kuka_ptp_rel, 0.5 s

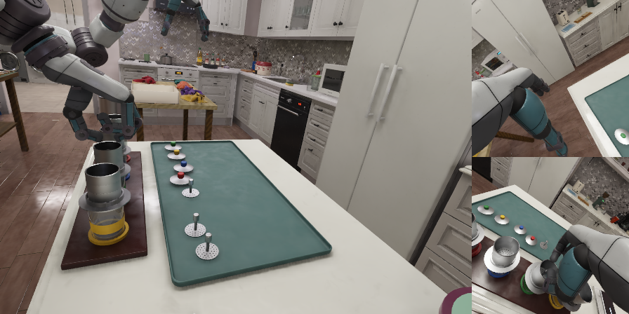R joints 136 74 -106 139 59 -74 73, 574 -260 152, 1 0 -100, 100 -4 1, 7, tips 24 38 133, 26 77 136, 9 54 90. L joints 106 31 -38 94 49 -109 37, 818 189 384, 0 0 -100, -100 0 0, 119, tips 22 14 152, 30 -130 154, 6 -130 154. Torso joints 431. Camera 607 -798 353, 39 83 -39, 92 -38 11

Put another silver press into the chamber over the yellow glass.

R: PTP_REL {A1 -1.73, A2 3.27, A3 1.20, A4 -9.96, A5 2.75, A6 5.62, A7 -11.92}
R: GRIP(10.5)
R: SET_thumb({thumb_x -0.1, thumb_y -1.9, thumb_z 0.0})
R: SET_index({index_x -0.1, index_y 3.2, index_z -0.9})
R: SET_middle({middle_x 0.0, middle_y -0.2, middle_z 1.5})
L: PTP_REL {A1 -0.18, A2 0.05, A3 -0.01, A4 0.00, A5 -0.01, A6 0.11, A7 -0.02}
SET_torso({t1 0.9})
